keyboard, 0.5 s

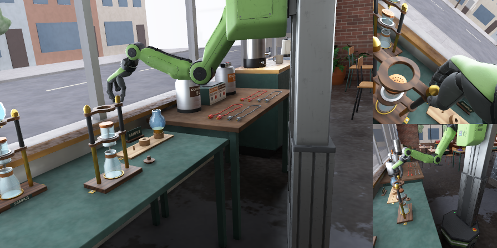R -313 252 1335, -2 100 -2, -92 -1 40, 19, tips 15 29 124, 24 63 125, 6 62 125, -10 43 56. Base. Camera 595, -2 28 96, 100 7 0

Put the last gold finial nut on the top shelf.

> f1 z8 thumb -1 -19 4 index 2 12 3 middle 0 12 3
